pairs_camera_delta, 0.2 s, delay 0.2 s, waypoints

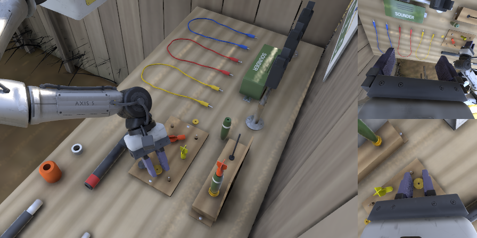R -52 122 692, 34 92 20, -87 39 -31, 24. L 209 -331 641, -2 60 80, -50 69 -53, 94. Base. Camera 676, 2 -60 -80

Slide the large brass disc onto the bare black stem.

R: position x=+26 y=-40 z=-46 rotation rx=+0.2 ry=-3.6 rz=-4.9 grip=-10 | L: position x=+0 y=+0 z=+0 | base forward=-1 left=+0 turn_left=+0.0
